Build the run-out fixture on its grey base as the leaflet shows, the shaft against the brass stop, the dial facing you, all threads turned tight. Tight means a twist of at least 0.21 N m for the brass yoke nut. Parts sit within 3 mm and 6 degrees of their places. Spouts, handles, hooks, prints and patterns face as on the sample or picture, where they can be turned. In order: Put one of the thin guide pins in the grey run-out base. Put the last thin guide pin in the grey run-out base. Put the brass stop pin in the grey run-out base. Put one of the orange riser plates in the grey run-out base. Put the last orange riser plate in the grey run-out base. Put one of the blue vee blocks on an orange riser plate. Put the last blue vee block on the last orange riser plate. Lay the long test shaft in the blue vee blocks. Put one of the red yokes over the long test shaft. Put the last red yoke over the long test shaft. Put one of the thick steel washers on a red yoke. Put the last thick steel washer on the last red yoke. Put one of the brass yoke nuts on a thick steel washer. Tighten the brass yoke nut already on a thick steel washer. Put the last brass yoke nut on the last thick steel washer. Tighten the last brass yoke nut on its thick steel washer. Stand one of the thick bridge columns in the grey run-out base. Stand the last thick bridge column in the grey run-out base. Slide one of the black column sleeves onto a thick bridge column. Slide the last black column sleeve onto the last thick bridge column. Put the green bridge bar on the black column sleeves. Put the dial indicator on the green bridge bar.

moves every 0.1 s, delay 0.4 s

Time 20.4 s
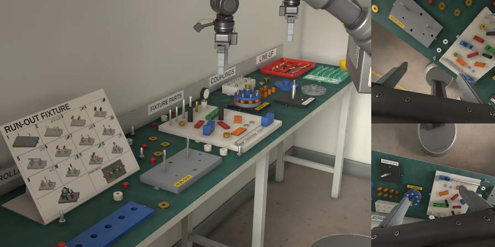C521 R601614754500600500483500401110e616538814 L531622669500600500517500599110e580542631

hold
R500498500 L500498500
R500492500e500492500 L500492500e500492500
R500485500e500484500 L500484500e500484500
R501478500e500478500 L501477500e500478500
R501473500e502476500 L501473500e501476501
R501472500e502475500 L500472500e501475501
R500475500e501476500 L500475500e501476501
R500477500e500477500 L500478500e500477500
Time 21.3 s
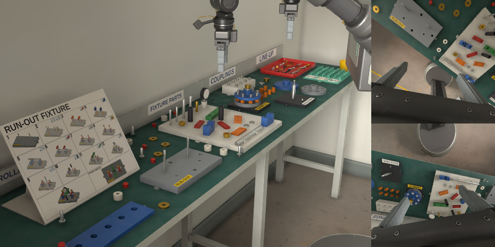C521 R601609754500600500483500401110e617533814 L530617669500600500517500599110e580537631

R500479500e499478500 L500479500e500479500
R500479500e500479500 L500479500e500479500
R500479500e500479500 L500479500e500479500
R500479500e500479500 L500479500e500479500
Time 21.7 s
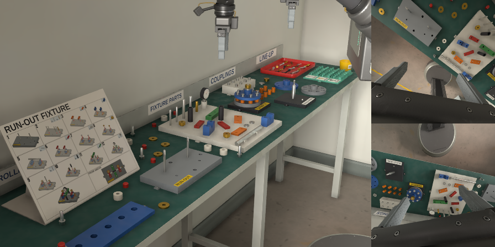C521 R602598754500600500484500401110e617523814 L531606669500600500517500599110e581527631

R500479500e500479500 L501479500e500479500
R500481500e499480500 L500481500e499480499
R500487500e496484500 L500487500e498484498
hold
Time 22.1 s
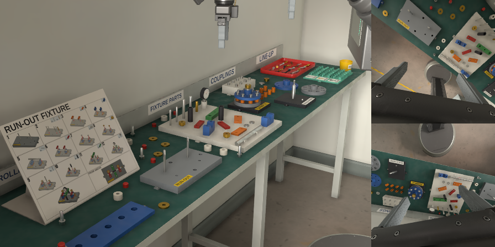C521 R601590754500600500484500401110e617514814 L531598669500600500517500599110e580518631

hold
hold
hold
R501499500
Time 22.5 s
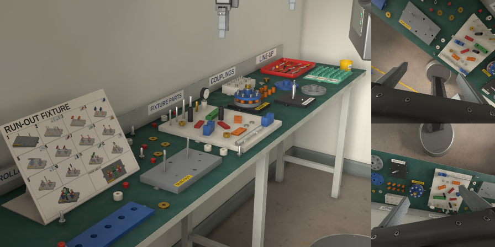C521 R601583754500600500483500401110e616508814 L531591669500600500517500599110e580512631

hold
B500500503
L500500500 B500500509
B500500518
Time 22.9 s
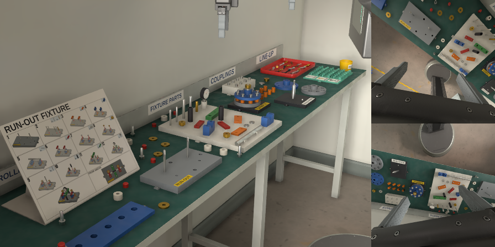C521 R601583754500600500484500401110e616508814 L530591669500600500517500599110e580512631

B500500527
L500500497 B500500536
R500499497 L501500497 B500500543
B500500549
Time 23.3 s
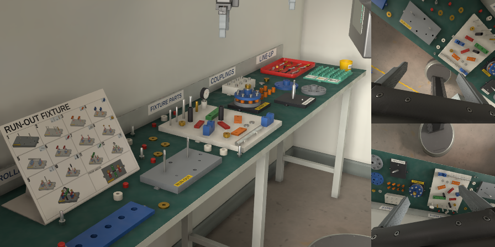C521 R601583753500600500485500401110e613508813 L531591667500600500515500599110e582512628

B500500556
B500500563
L501499499 B500500566
B500500572
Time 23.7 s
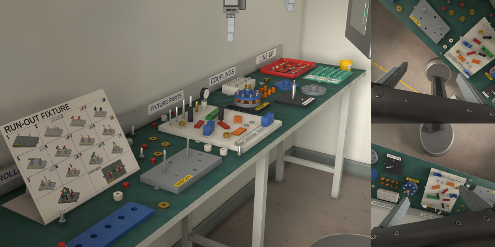C521 R596583742500600500497500400110e600508802 L537591649500600500504500600110e592512615

L501500498 B500500575
R501500499 B500500579
B500500580
B500500581
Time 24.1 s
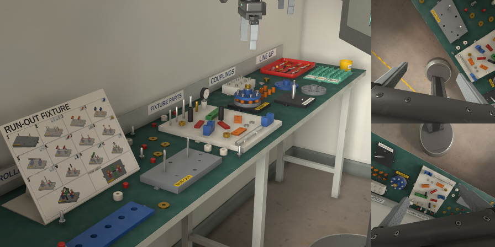C521 R590583724500600500516500401110e582508783 L550591621500600500484500599110e613512598

B500500582
B500500581
B500500580
B500500578
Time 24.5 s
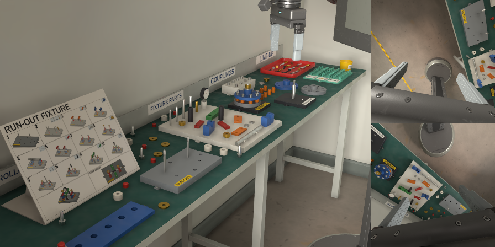C521 R588583701500600500539500408110e566508756 L574591591500600500461500592110e641512584

B500500573
B500500570
B500500565
B500500558
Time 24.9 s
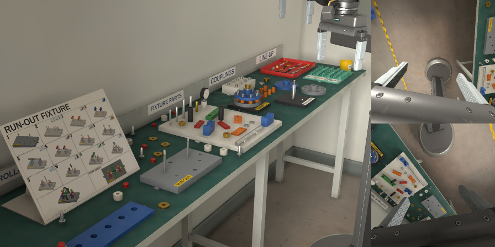C521 R592583677500600500561500420110e557508726 L605591568500600500440500580110e671512577

B500500551
L499499502 B500500545
R499500501 B500500537
L498499501 B500500530
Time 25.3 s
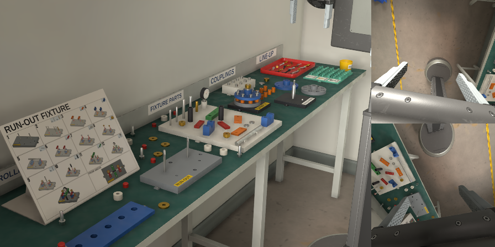C521 R600583659500600500576500435110e556508700 L636591554500600500425500566110e697512577

B500500522
R499500501 B500500513
R499500502 L499500501
L498500501 B505500500
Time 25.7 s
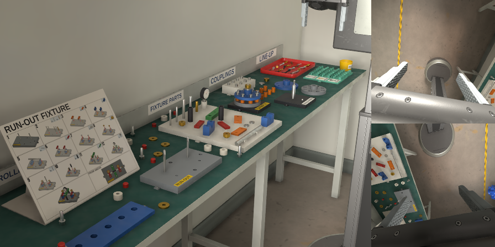C521 R607583648500600500584500445110e557508685 L655591549500600500417500555110e712512579

B514500499
R498500498 B523500499
B531500499
B539500499
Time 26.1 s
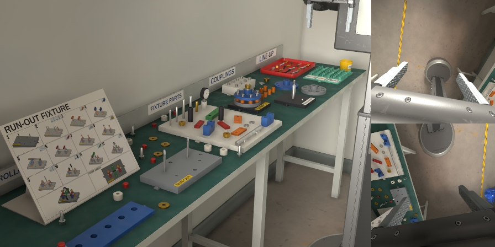C521 R608583646500600500585500448110e557508681 L660591548500600500415500552110e714512579

B547500499
B553500499
B557500499
B562500499
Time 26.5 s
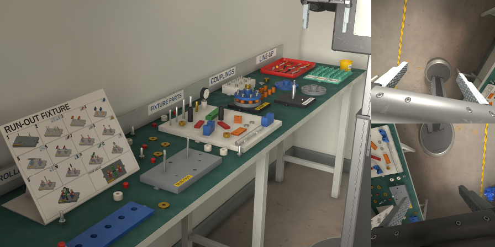C521 R602583637500600500585500448110e550508671 L654591539500600500415500553110e707512568

B564500499
B567500498
B567500498
B566500499
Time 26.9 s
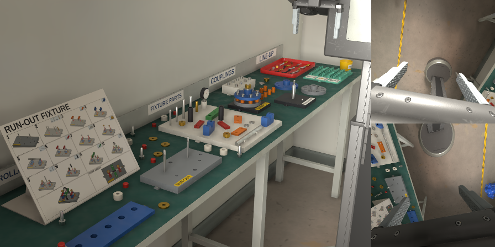C521 R590583617500600500585500447110e537508650 L641591519500600500415500553110e693512547

B563500499
B560500499
B556500499
B549500499
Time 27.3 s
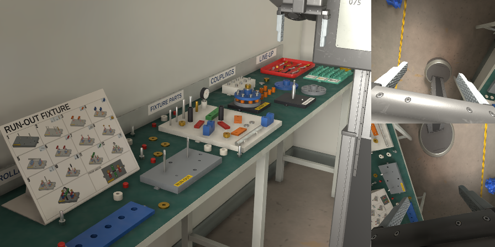C521 R574583591500600500585500447110e522508625 L625591493500600500415500553110e677512522

B544500499
B536500499
B527500499
B518500499
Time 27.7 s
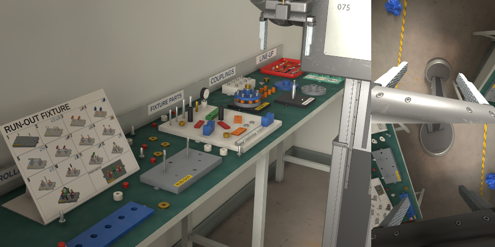C521 R560583570500600500585500447110e508508605 L610591472500600500415500553110e664512501

B510500500
B503500498
B500500492
B499500482
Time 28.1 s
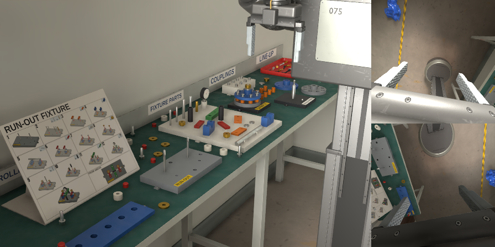C521 R551584557500600501585500447110e501508594 L602592459500600500416500554110e657512490

B500500473
B500500464
R497501501 L497500500 B500500455
L498500501 B500500447
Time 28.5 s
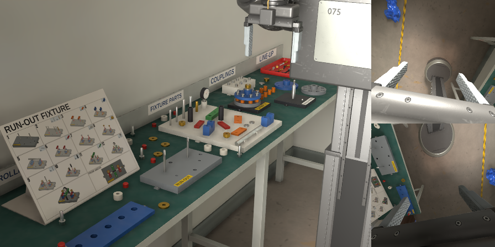C521 R551583558500600500584500445110e501508597 L599591459500600500417500555110e653512488

L499499502 B500500440
B500500435
B500500429
B500500425
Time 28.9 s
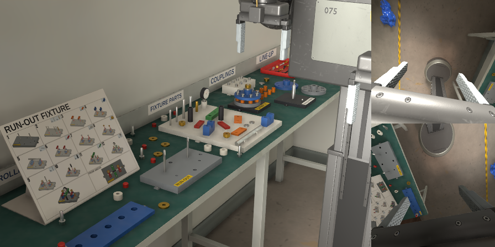C521 R544583567500600500577500436110e499508614 L581591463500600500424500565110e636512486

B500500423
B500500420
B500500419
B500500420
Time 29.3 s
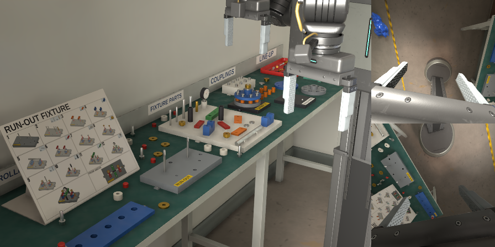C521 R536583586500600500562500421110e502508642 L551591477500600500439500579110e609512488

R501499501 B500500422
B500500425
B500500429
B500500433
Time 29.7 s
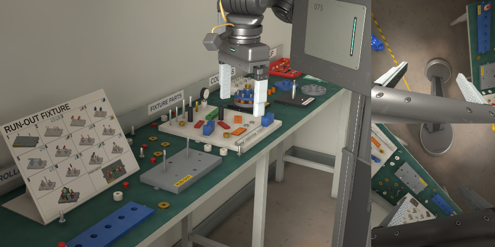C521 R532583609500600500541500409110e513508672 L519591500500600500460500591110e578512497

B500500437
B500500444
B500500452
L501500499 B500500461
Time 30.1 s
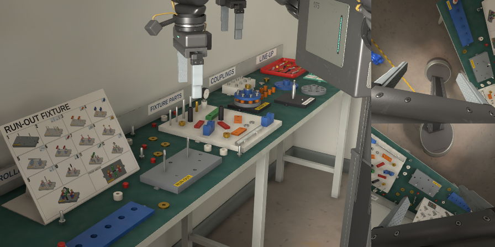C521 R533583631500600500519500402110e528508696 L496591528500600500481500598110e554512511

B500500469
R500500498 B500500479
R500500498 L500500498 B500500488
R500500498 L501500498
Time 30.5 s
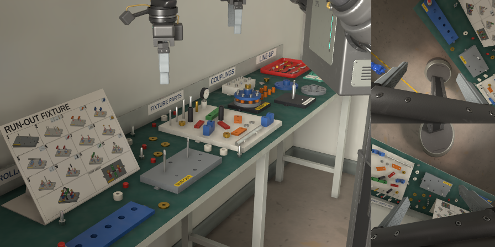C521 R537583647500600500503500400110e542508710 L484591550500600500497500600110e539512523

hold
hold
L500500499
hold
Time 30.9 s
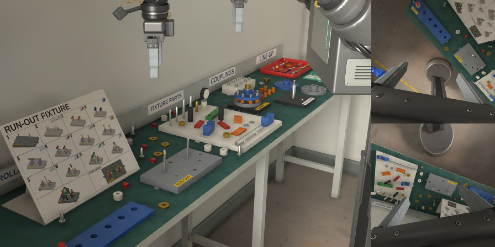C521 R539583652500600500497500400110e546508714 L481591558500600500503500600110e535512527

hold
L504500498
L510500495
L519499490
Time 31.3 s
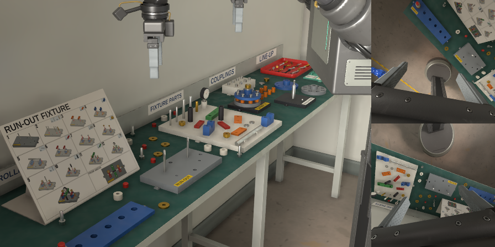C521 R539583651500600500497500400110e546508713 L481591558500600500503500600110e535512526

L528499486
L538500481
L544500478e526496459
L547500476e529496459
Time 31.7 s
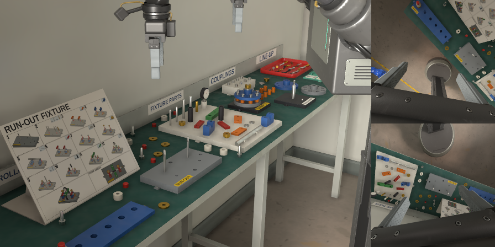C521 R539583652500600500498500400110e546508713 L483591557500600500503500600110e537511522

L548499476e531498460
L548499476e531501462
L547500477e531503464
L541500480e528504470
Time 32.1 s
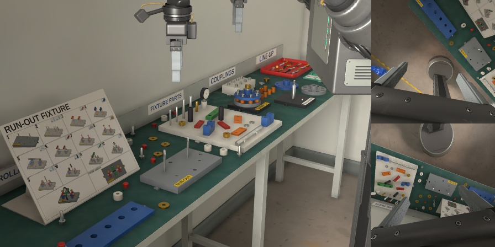C521 R539583651500600500498500400110e546508713 L499591549499600500503500600110e547510506

L534500483e524504476
L523500488
L515500493
hold
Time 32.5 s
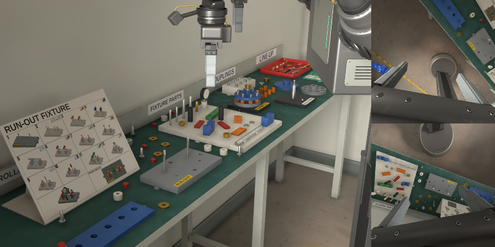C521 R539583651500600500497500400110e546508713 L518591539499600500503500600110e560511491

L502500500
hold
hold
hold
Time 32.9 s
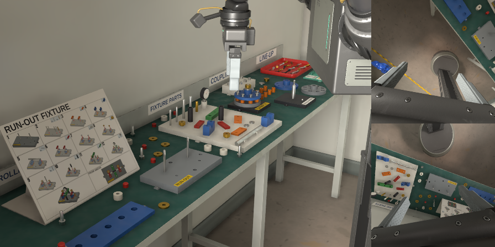C521 R540583651500600500497500400110e546508713 L527591534499600500503500600110e565512486

R500500500500501500500
R498501500499504500500
R494503501498509500500
R489505503497515499500
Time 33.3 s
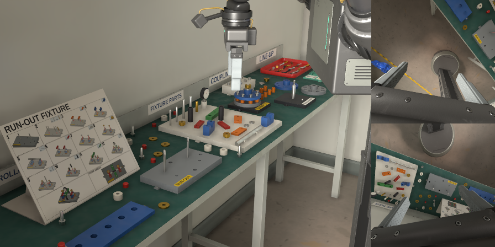C521 R539583651500600500497500400110e546508713 L527591534500600500503500600110e565512486

R485507505497522499500
R481510507496529498500e497513513
R477513509495536498500e497516516
R473516512495541497500e497519519
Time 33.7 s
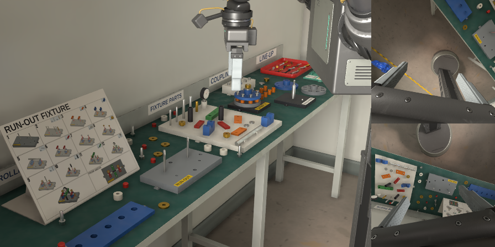C521 R537584652500600498486498401110e545510715 L527591534500600500503500600110e565512486

R470520517495546496500e497523521
R468524522496550496500e498525523
R467527527496553495500e499527524
R468531532497556494500e500529525
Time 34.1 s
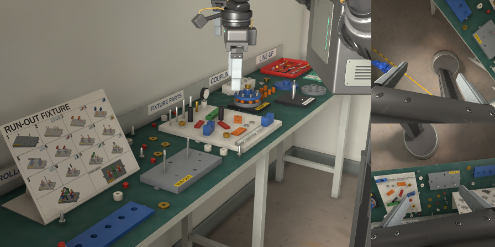C521 R528589655501600491441494419110e543517721 L527591534500600500503500600110e565512486

R469536538498559494500e502529525
R473539543500559494500e504529524
R477541547500559493500e506529523
R482542550501557493500e508528523
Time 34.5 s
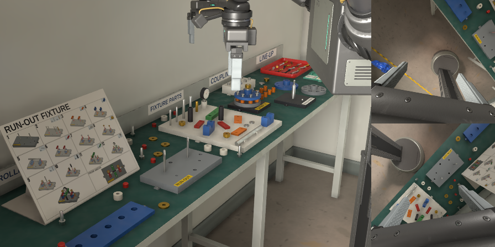C521 R515600666500599485402497481110e543528731 L527591534500600500503500600110e565512486

R486543552502556494500e509526521
R492541552504552495500e510524520
R497539551505548495500e510523518
R501536547505543496500e510521516
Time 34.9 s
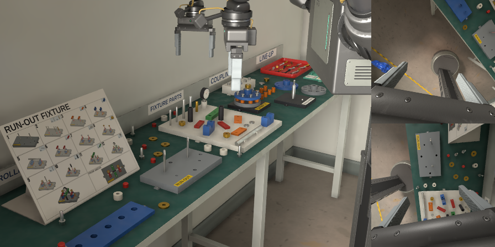C521 R505617684498599486420507560110e545539741 L527591534500600500503500600110e565512486

R504532543505538497500e510518514
R505527537504532498500e509514511
R506521530504526498500e508510509
R505515522503518499500e505506505
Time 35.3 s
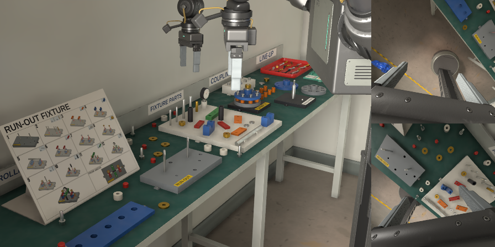C521 R503633705498600493477506597110e549549748 L527591535500600500503500600110e565512486

R504509514502511499500e503504503
R502504506501505500500e501503501
hold
hold
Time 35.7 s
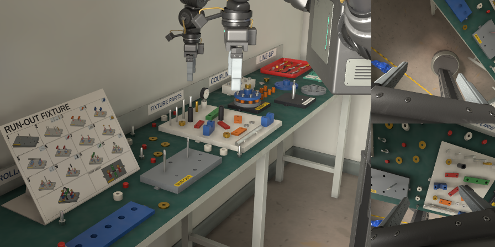C521 R506643718500600499515501599110e552554752 L527591535500600500503500600110e565512486

R500499500500500500500
hold
hold
R497501503500497500460
